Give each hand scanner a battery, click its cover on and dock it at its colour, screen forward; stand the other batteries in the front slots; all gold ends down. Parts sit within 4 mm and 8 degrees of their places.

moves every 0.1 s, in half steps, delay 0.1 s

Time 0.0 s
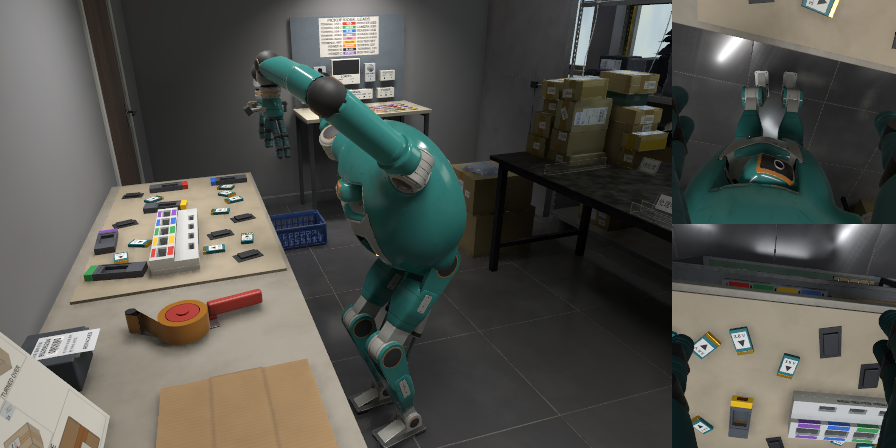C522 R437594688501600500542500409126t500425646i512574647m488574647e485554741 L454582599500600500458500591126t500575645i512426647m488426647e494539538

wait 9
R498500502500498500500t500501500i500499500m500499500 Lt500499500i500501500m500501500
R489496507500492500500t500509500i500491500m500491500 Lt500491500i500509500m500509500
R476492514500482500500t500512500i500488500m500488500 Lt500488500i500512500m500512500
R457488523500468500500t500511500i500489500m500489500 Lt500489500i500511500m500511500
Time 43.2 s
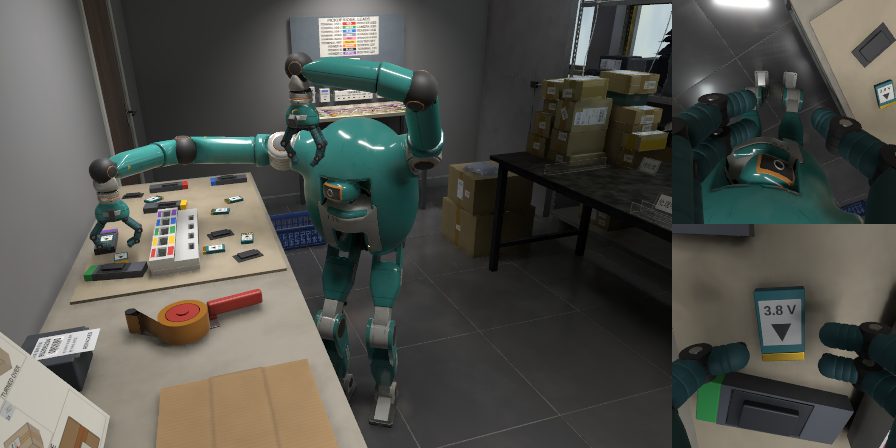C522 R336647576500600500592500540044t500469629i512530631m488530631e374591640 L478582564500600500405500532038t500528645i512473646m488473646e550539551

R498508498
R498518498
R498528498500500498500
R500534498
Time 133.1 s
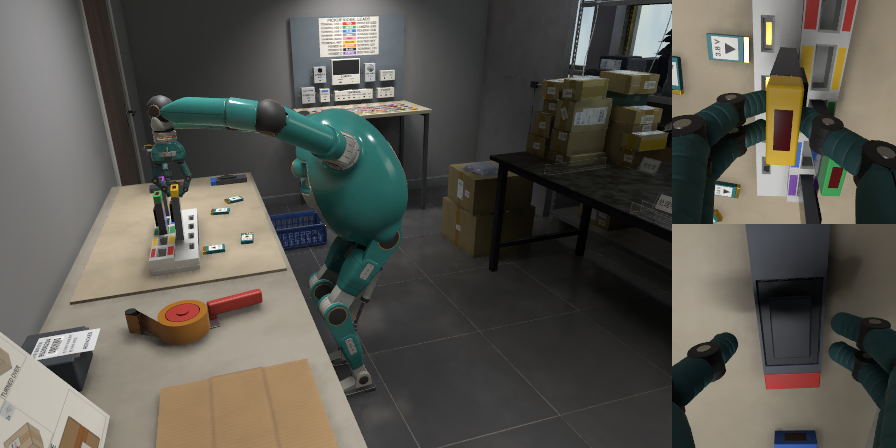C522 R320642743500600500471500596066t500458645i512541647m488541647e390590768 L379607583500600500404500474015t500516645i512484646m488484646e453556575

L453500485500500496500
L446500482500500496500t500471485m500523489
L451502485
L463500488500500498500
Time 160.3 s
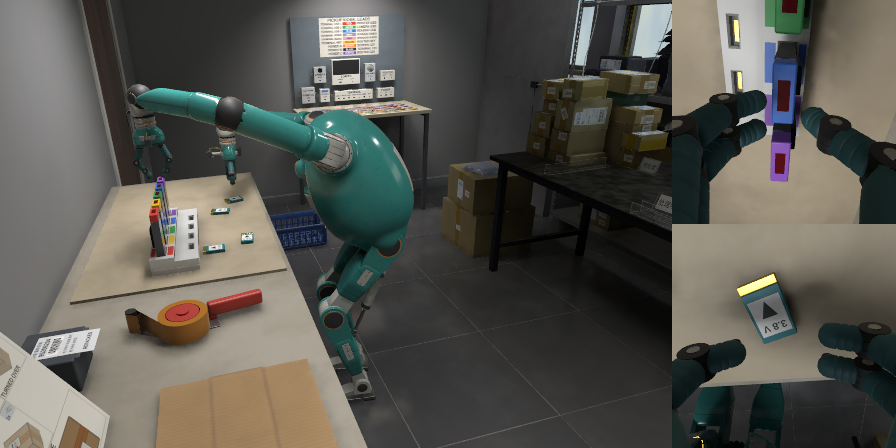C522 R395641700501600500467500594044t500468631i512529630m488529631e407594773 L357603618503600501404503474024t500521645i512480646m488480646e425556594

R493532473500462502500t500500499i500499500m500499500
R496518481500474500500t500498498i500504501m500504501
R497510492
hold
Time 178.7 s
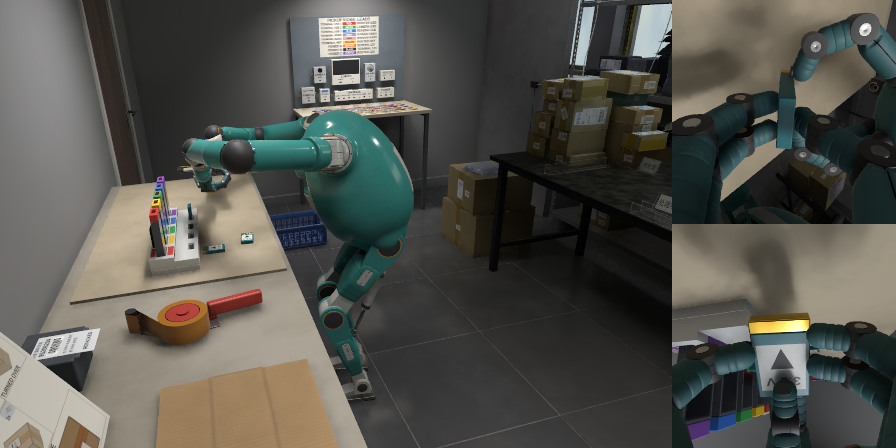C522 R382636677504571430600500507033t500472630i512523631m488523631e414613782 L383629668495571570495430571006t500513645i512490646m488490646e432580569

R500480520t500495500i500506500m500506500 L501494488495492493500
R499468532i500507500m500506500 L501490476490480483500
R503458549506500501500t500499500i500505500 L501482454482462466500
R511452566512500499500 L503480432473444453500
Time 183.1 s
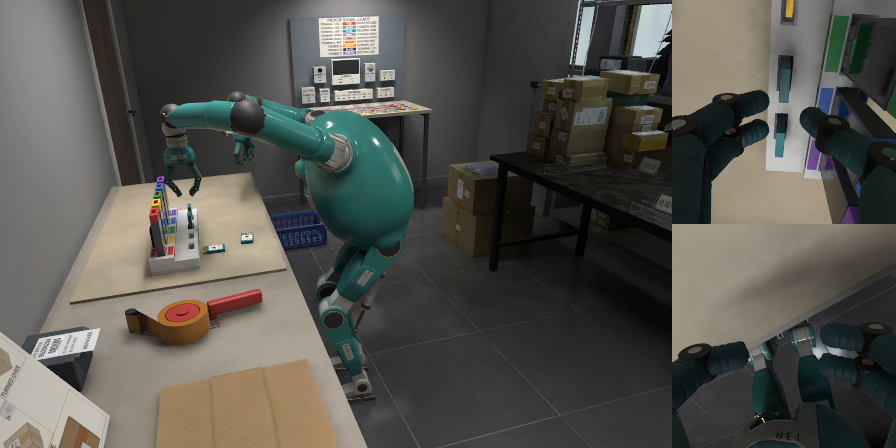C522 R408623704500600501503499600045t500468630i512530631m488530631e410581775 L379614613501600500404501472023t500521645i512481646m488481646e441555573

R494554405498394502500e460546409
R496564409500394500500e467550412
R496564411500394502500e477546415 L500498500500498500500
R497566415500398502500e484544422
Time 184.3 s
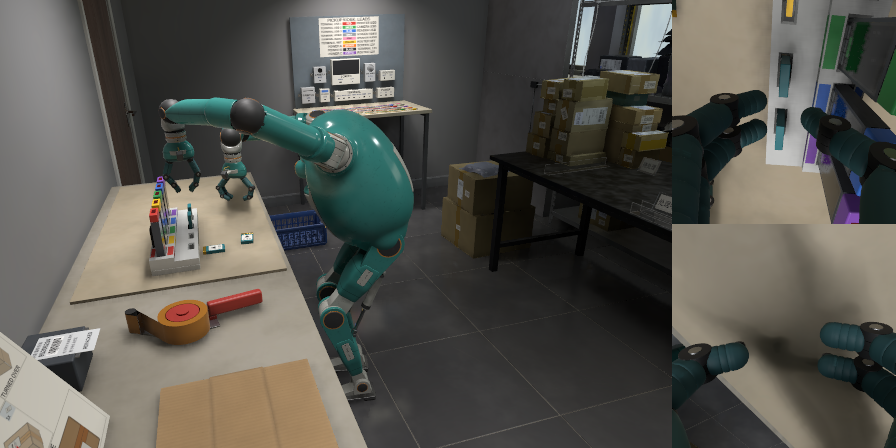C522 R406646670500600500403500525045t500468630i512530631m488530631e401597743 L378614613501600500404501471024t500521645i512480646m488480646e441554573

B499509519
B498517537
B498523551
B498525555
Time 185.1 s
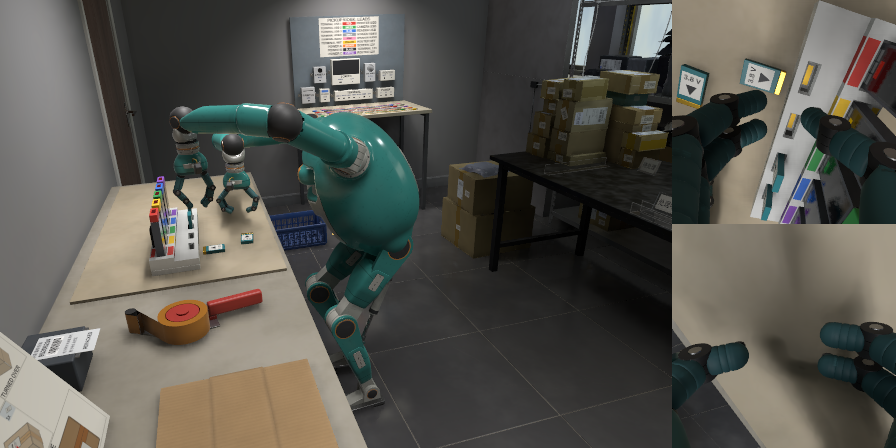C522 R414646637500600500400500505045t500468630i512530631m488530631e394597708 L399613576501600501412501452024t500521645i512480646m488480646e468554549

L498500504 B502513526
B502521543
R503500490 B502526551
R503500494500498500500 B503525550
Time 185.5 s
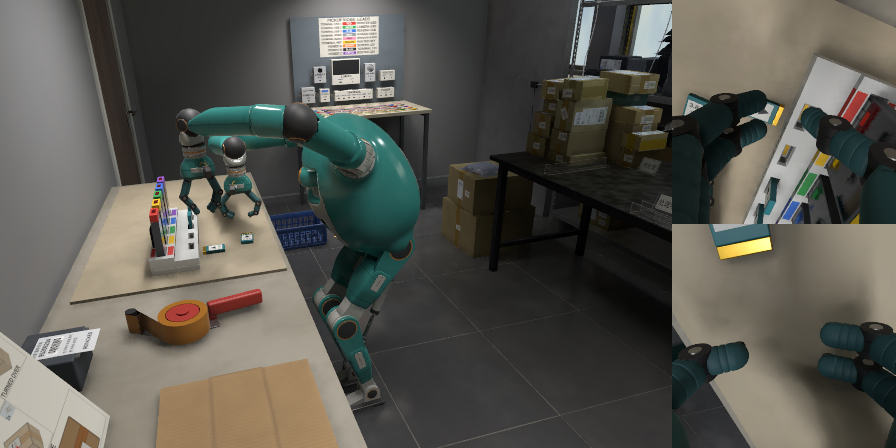C522 R420646619500600500400500494045t500468630i512530631m488530631e392597687 L411614556501600501418501443024t500521645i512480646m488480646e483554538

R500500502 B502520539
B501511521
hold
hold
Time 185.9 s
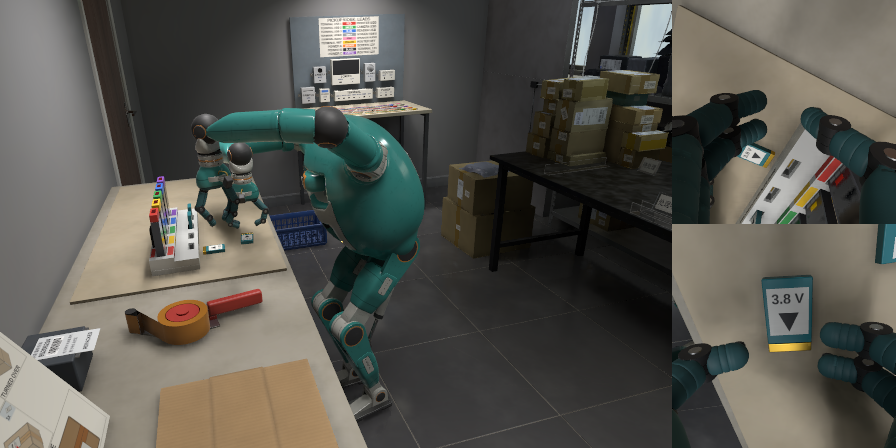C522 R425646607500600500401500486045t500468630i512530631m488530631e393597673 L421614544501600501422501437024t500521645i512480646m488480646e494555530

hold
hold
hold
hold
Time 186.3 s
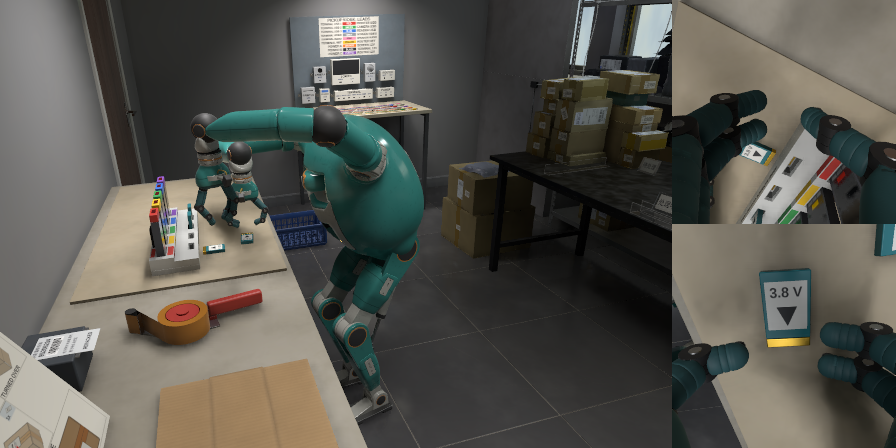C522 R425646607500600500401500486045t500468630i512530631m488530631e392597673 L421614544501600501422501437024t500521645i512480646m488480646e494554531

hold
hold
R498504500
R496512500
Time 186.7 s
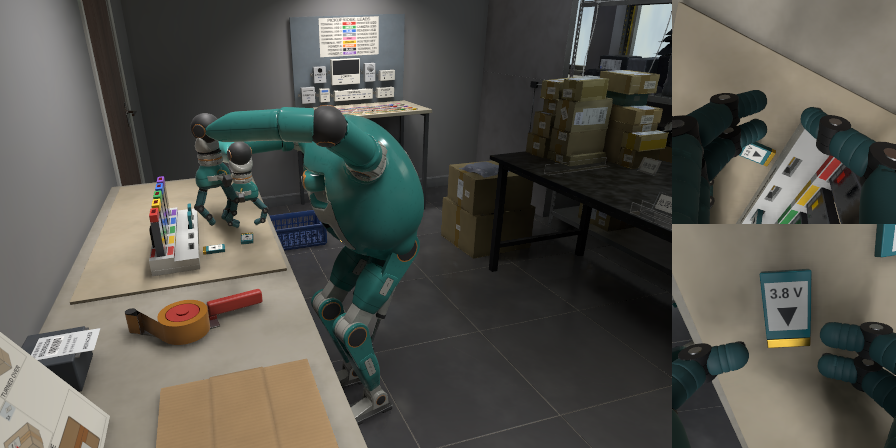C522 R424647607500600500401500486045t500468630i512530631m488530631e392597673 L421614544501600501422501437024t500521645i512480646m488480646e494554531

R494526501
R496538502
R498538500
R500530500t500502500i500495500m500496500
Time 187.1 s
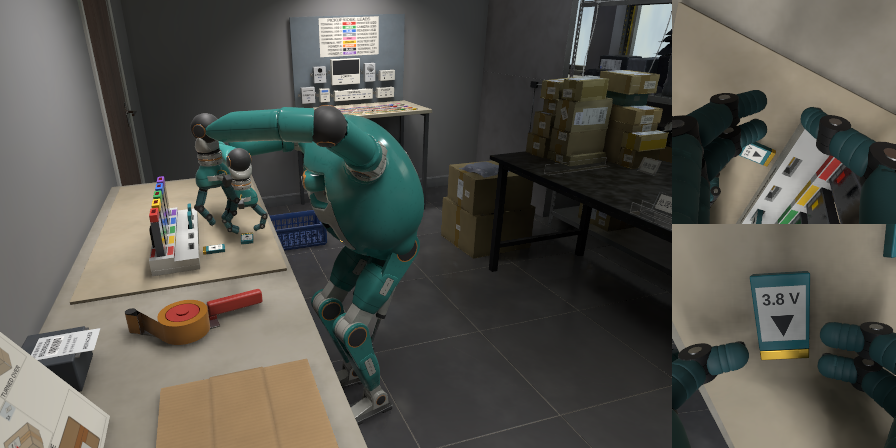C522 R424653607500600500401500486045t500468630i512530631m488530631e392601674 L421614544501600501422501437024t500521645i512480646m488480646e494554531

R500518500m500495500
Rt500503500i500494500m500495500
R500502500t500506500i500494500m500495500
Ri500494500m500495500
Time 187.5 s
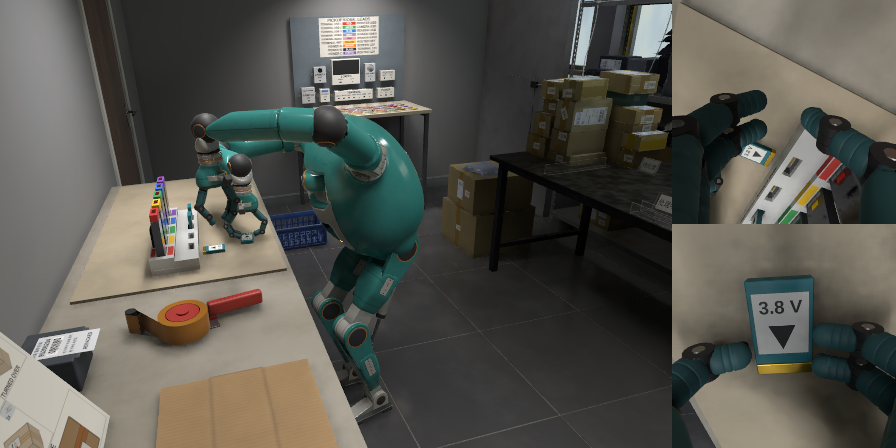C522 R424656607500600500401500486036t500472630i512524631m488525631e392602674 L421614544501600501422501437024t500521645i512480646m488480646e494554531

Ri500494500m500495500
Rt500500499i500498499m500499499
Rt500502498i500497498m500498499
hold
R500500500t500504498i500496498m500497499 L500500502500502500500
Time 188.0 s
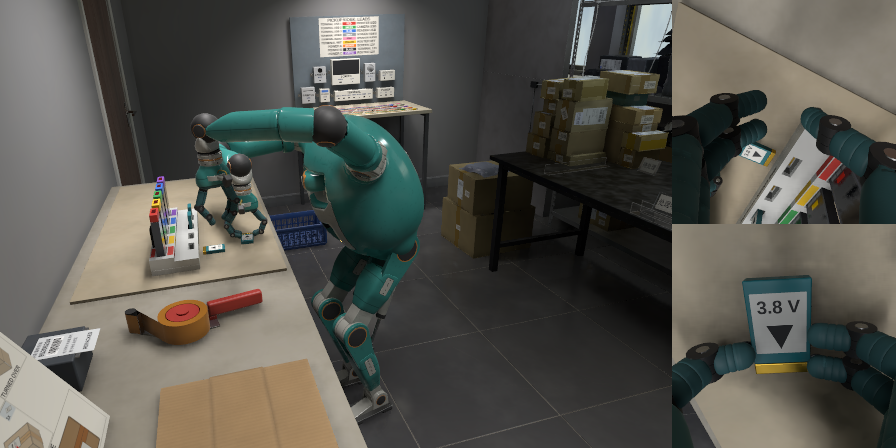C522 R424656607500600500401500486033t500473630i512522631m488522630e392602674 L421614544501600501422501437024t500521645i512480646m488480646e494554531

R500488498496498498500i500496499 L503498506504512502500
R501470494489494495500 L506496515509524507500
R500442486467486486500t500505498m500496499 L511492527519546512500
R497420474446478480500t500506498i500495498 L516490542524566519500
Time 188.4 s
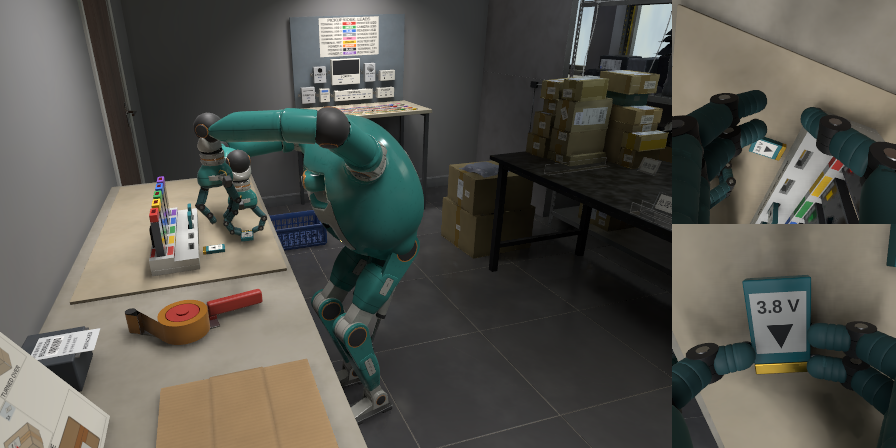C522 R424647605508598483402504478032t500473630i512522631m488522631e391601679 L422612549496599511409500459024t500521645i512480646m488480646e497556529

R495424455426470476500 L518494552525580529500
R494442441416468475500t500507498i500494498m500495499 L522498557526586535500
R494470445432476482500 L522506555524586541500e551528477
R495492457453486491500 L520512553521584549500e553528480
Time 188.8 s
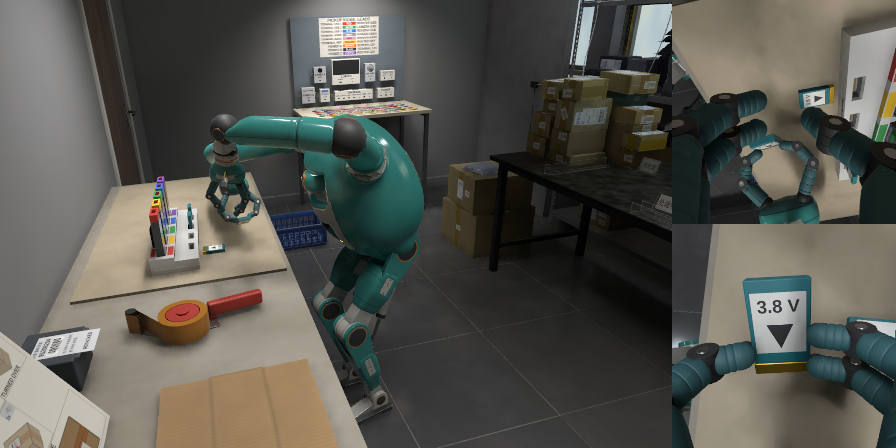C522 R423636594527578443409501459032t500473630i512522631m488522631e389613695 L426612560485594532403480511024t500521645i512480646m488480646e507562523

R499502476474494495500 L521520551518582554500e553536480
R499502492 L521530547516578558500e548536483
L517534544514570558500
L514532538510562555500
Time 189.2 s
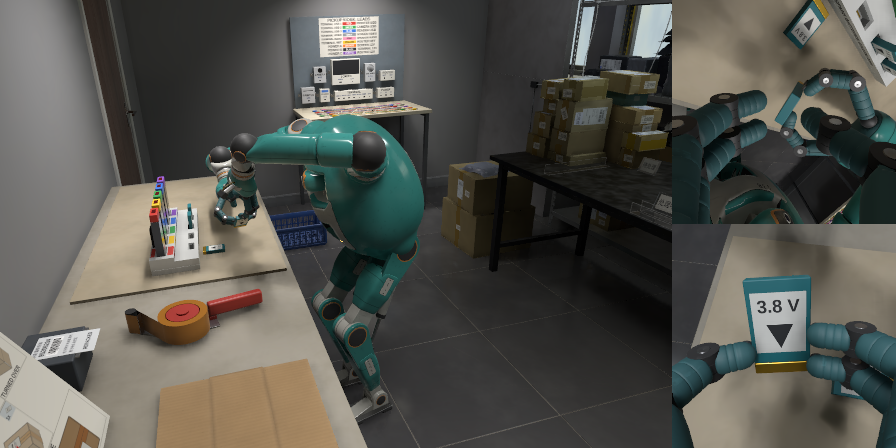C522 R423636590530570435410498457032t500473630i512522631m488522631e390617697 L430618572472577557445438557024t500521645i512480646m488480646e518569520

L511526527505544545500
L508516517503526530500
L505508511502514514500
hold
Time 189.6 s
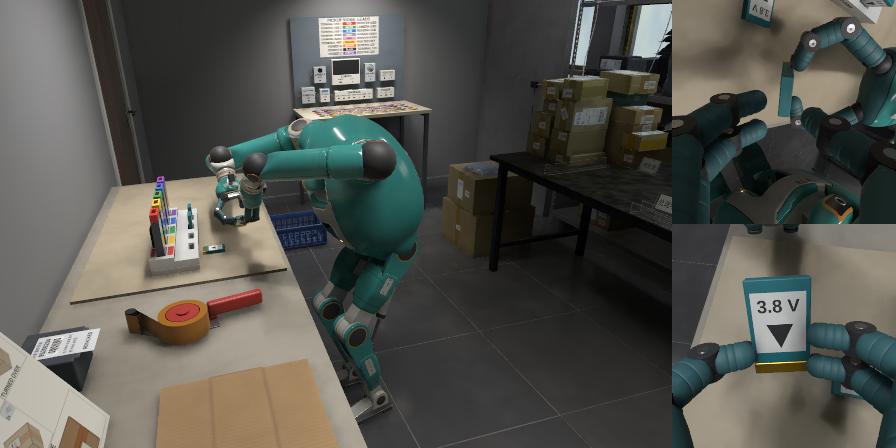C522 R423637590530570435410498457032t500473630i512522631m488522631e390617697 L432621576469570564469429563024t500521645i512480646m488480646e521573519

hold
hold
L495506506500496504500
L491516513499494508500
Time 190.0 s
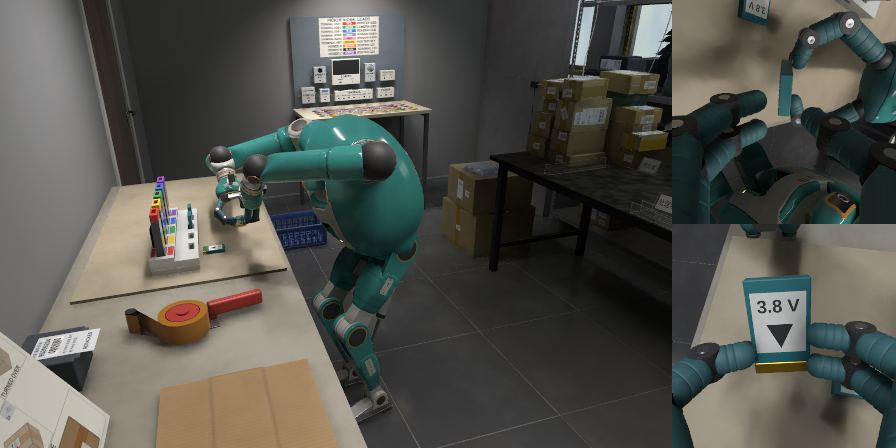C522 R423637590530570435410498457032t500473630i512522631m488522631e391617697 L431622577466570563469428563024t500521645i512480646m488480646e521573519

L488524521499496506500
L485528525t500496500i500504500m500503500
L487526523i500505500m500504500
L490520517t500496500
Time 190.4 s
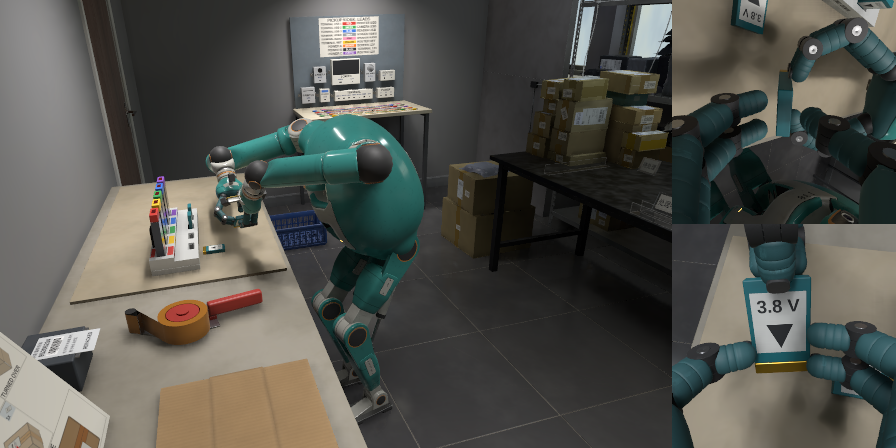C522 R423637590530570435410499457032t500473630i512522631m488522631e391617697 L428628581465569563470428563017t500518645i512483647m488483646e518574518

L495510510t500496500i500505500m500504500
Lt500496500i500505500m500504500
Lt500496500i500505500m500504500
Lt500496500i500505500m500504500
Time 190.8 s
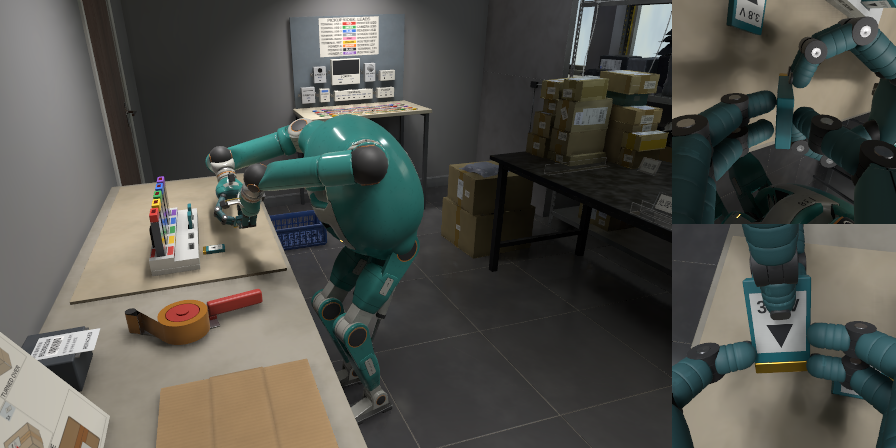C522 R423637590530570435410498457032t500473630i512522631m488522631e390617697 L428629582465569563470428563009t500514645i512488647m488487646e516575518

Lt500501500i500501500m500504500
Lt500501500m500502500
Lt500494498i500505498m500503499
Lt500487495i500510496m500507497
Lt500483492i500513494m500512494
Lt500485493i500513494
Lt500485493i500514494m500512495
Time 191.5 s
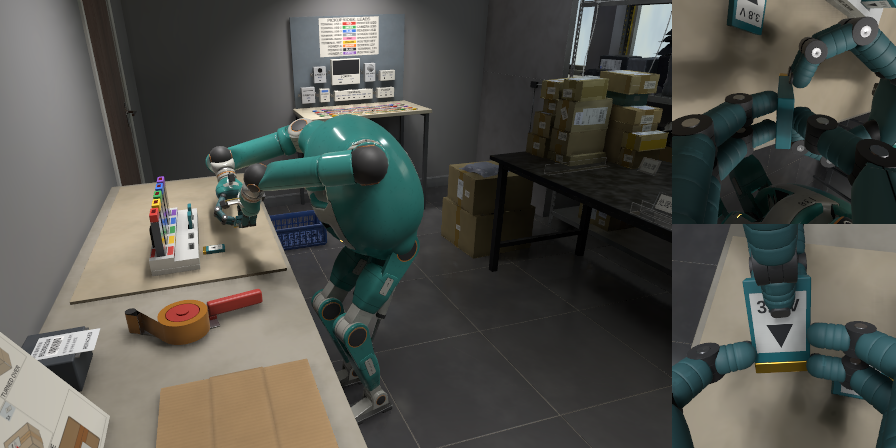C522 R423637590530570435410498457032t500473630i512522631m488522631e390617697 L427629582465569563470428563006t500512645i512489646m488489646e516575518

Rt500505497i500495498
Rt500502499i500498499m500498499
Rt500499500i500501500m500501500
R498496504t500498500i500502500m500502500
R497490510t500496500i500504500m500504500
R492478521t500494500i500508500m500508500 L490496499497492492500
R486468533t500497499 L478492498494482477500
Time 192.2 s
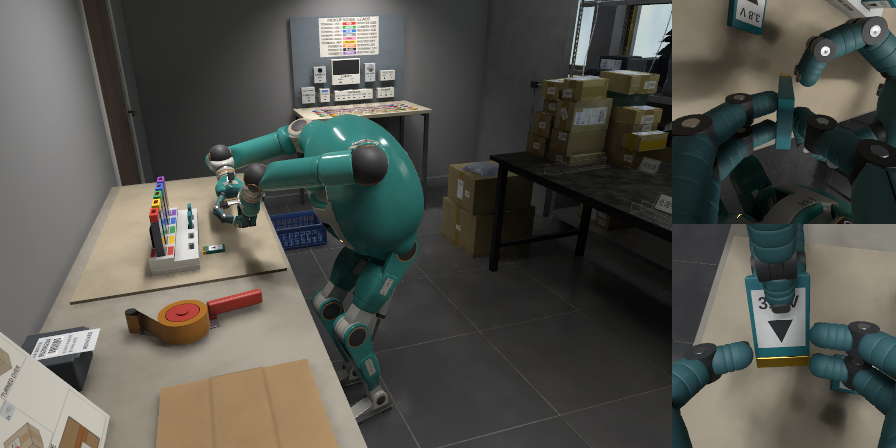C522 R422633593530570435410498457042t500469630i512527632m488527631e390616699 L426628582465572560464430562006t500512645i512489646m488489646e515574518

R478458550506502501500i500504499 L460488498492464459500e436466517
R475454566512504501500m500501499 L444488496488446444500e410450530
R472454588518508500500 L430488494480432440500
R470460605526510501500 L422492492475420437500
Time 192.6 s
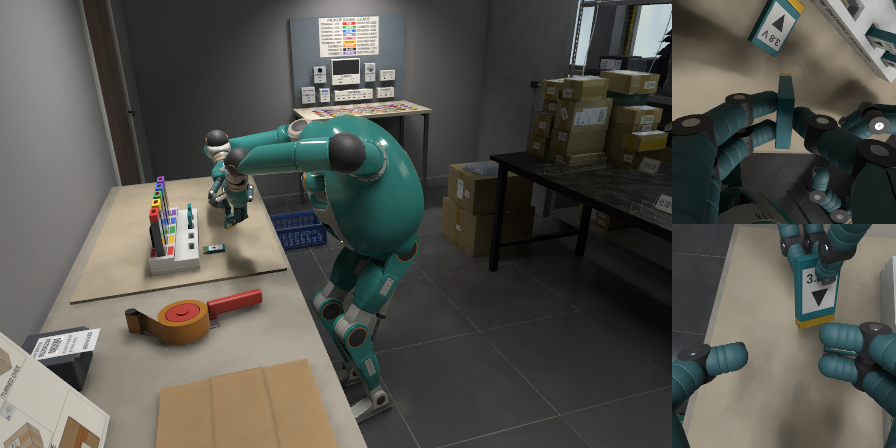C522 R416624610527577442408502461044t500468629i512530631m488530630e388608710 L414626580477589539418461543006t500512645i512489646m488489646e497565525

R469472615532512503500 L420498491470412442500
R471484620534516504500 L420504491467410450500e374450601
R473494622534516504500 L422510492466420462500
R470498624534516506500 L426512492469434474500
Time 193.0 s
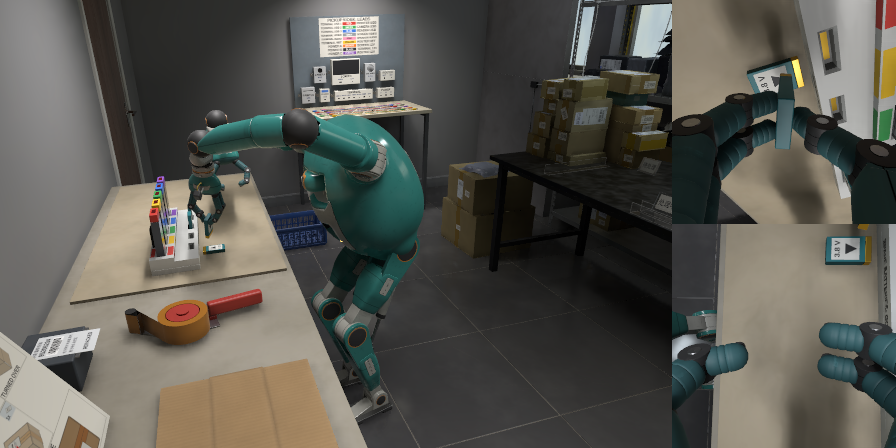C522 R410621637519589459404508473044t500468629i512530631m488530630e391596727 L397627577496600508401497489006t500512645i512489646m488489646e471556545

R471500622535518508500e532452580 L443516492479456486500
R471500622535518508500e538450577 L461512492489478493500
R471504622533518508500 L481508494496492498500
R471508622531518509500
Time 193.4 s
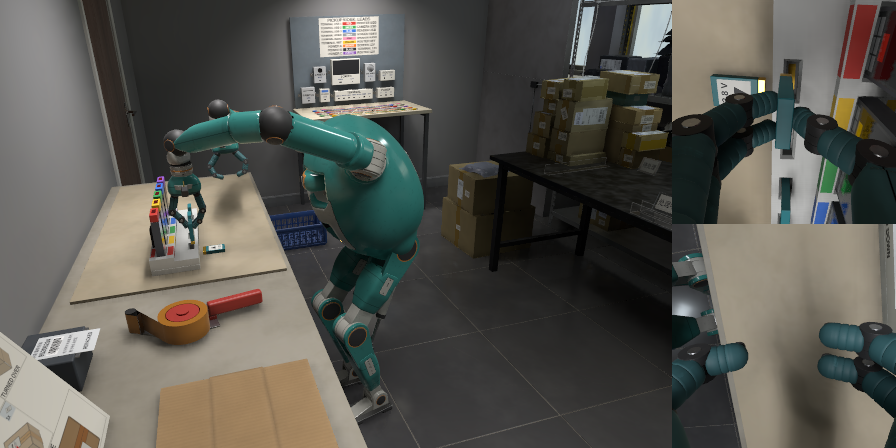C522 R404621660510597478401507486044t500468629i512530631m488530630e400586744 L390630576501600500403501474006t500512645i512489646m488489646e460558555

R471510616531518511500 L500500500500500502500
R476516606529516511500
R481514580521512508500
R486510553513508505500
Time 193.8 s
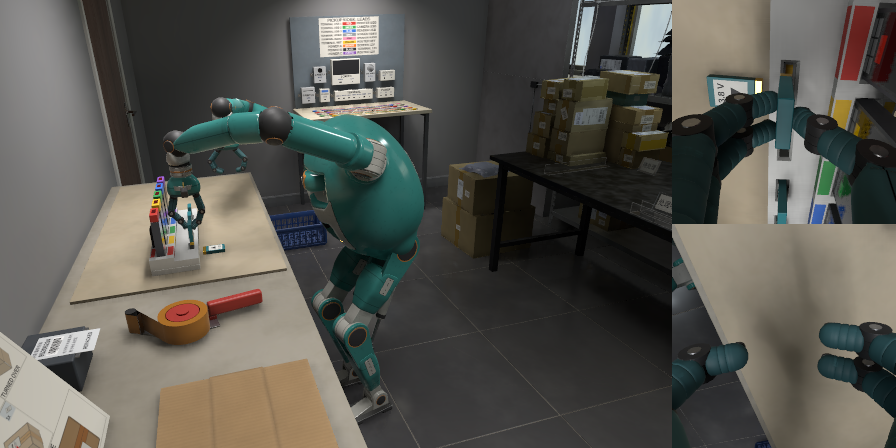C522 R399624683501600497400501499044t500468629i512530631m488530630e411579757 L390629576500600500403500474006t500512645i512489646m488489646e460558555

R491506525508504503500
hold
R500500500
hold
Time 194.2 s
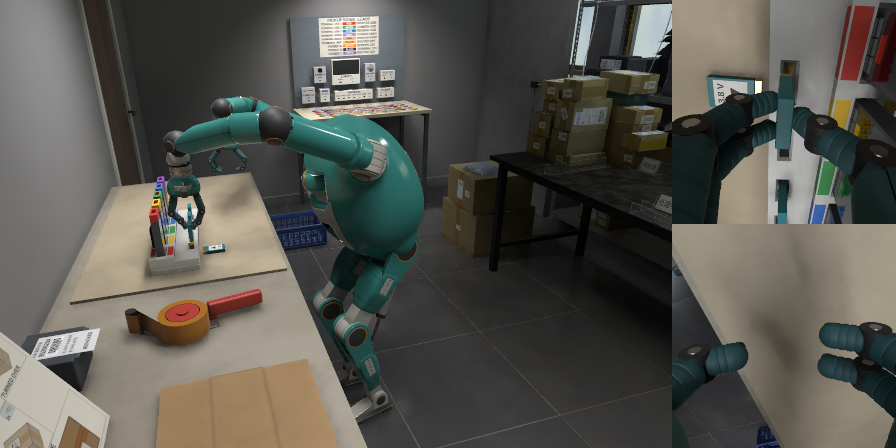C522 R398624687500600500400500501044t500468629i512530631m488530630e413578759 L390630576500600500403500474006t500512645i512489646m488489646e460558555

hold
L498500498
L497500494498500498500
L495500491
L495500493498500498500
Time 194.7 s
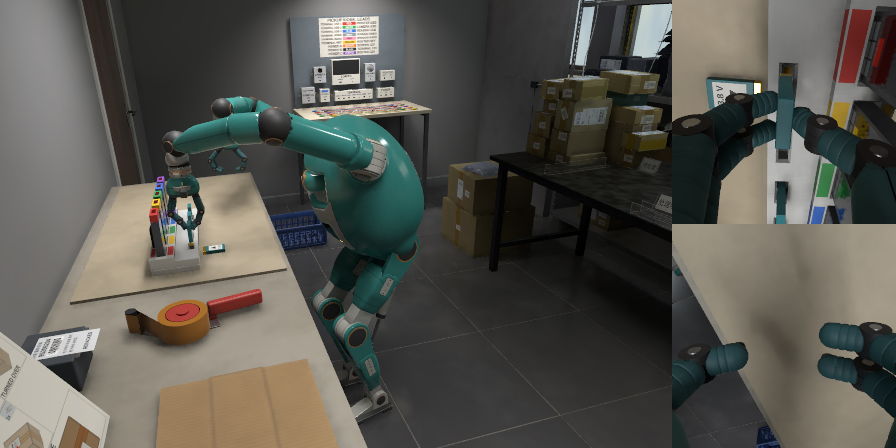C522 R398624687500600500400500501044t500468629i512530631m488530630e413578759 L389630575501600499403501474006t500512645i512489646m488489646e460559556

L498506496
L500514498
L500522498
L500526500
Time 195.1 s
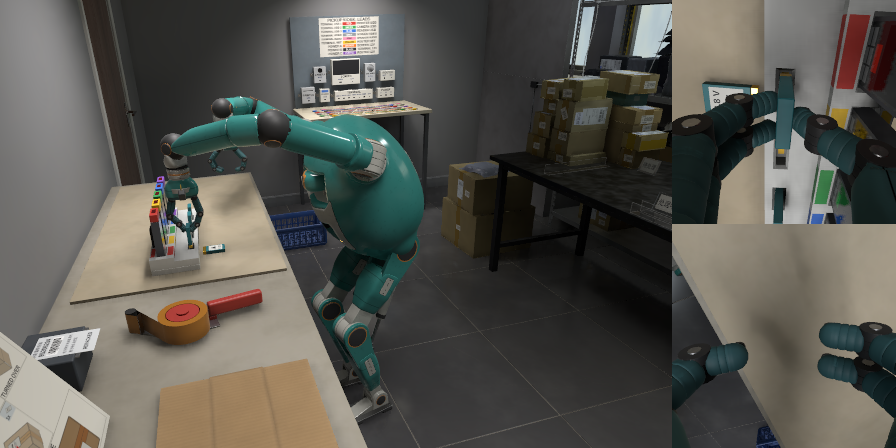C522 R398624687500600500400500501044t500468629i512530631m488530630e413578759 L389633574502600499403501474006t500512645i512489646m488489646e459560556

L500524500
L502518500
L502510500
hold
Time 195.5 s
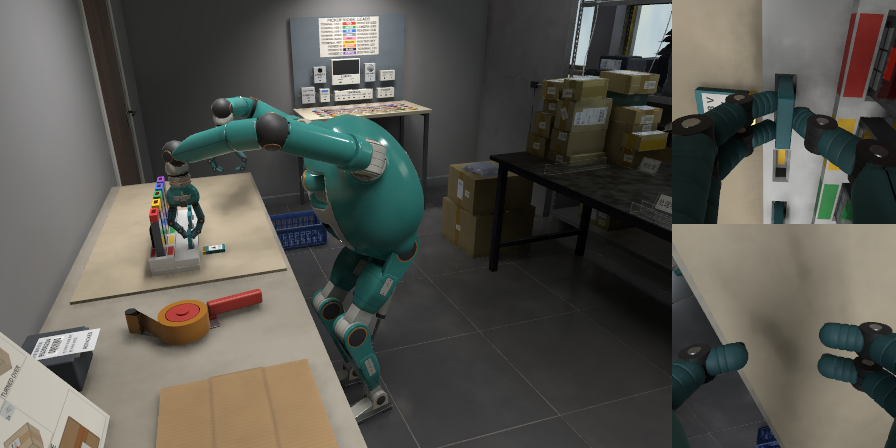C522 R398624687500600500400500501044t500468629i512530631m488530630e413578759 L389636574502600499403501474006t500512645i512489646m488489646e459562555

hold
R500498482500508500500 Lt500487494i500511495m500510496
R501494458500516500500 L498496500t500495498i500505499m500504499
R502488424500526500500e430534422 L498492500t500501500i500499500m500499500
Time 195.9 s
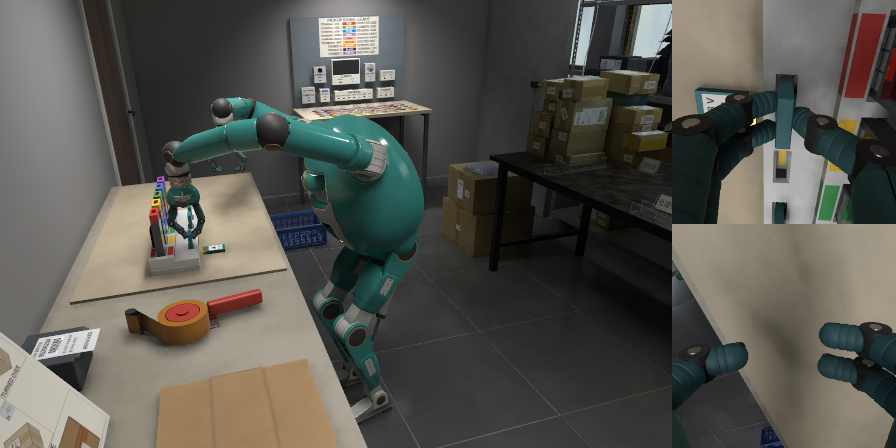C522 R398623681500600500400500509044t500468629i512530631m488530630e408581754 L389636574501600499403501474007t500513645i512489647m488488646e458562555

R501484396500536500500e417530390 L500486500t500502500i500498500m500498500
R504484376500544500500e426504371 L508472497t500503500i500497500m500497500
R504490368500546500500e444482371 L519454494500502500500t500499500i500500499m500500499
R505494366498548500500e460478367 L544446487t500502500i500497500m500497500
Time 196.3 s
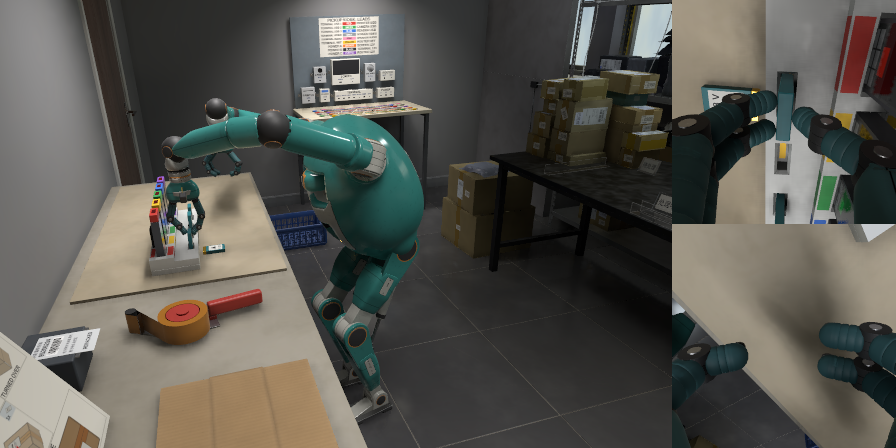C522 R399621654500600501408500540044t500468629i512530631m488530630e393582728 L392629573501600499403501475011t500515645i512487646m488487646e461558554

R505500364498548500500e472480368 L569446479500504500500t500505500i500494500m500494500
R505506366498548500500e486478374 L589452474500506500500t500506500i500493500
R504518370500548500500e495490377 L606472467502506498500t500505500
R502530373498548502500 L612478466502506500500
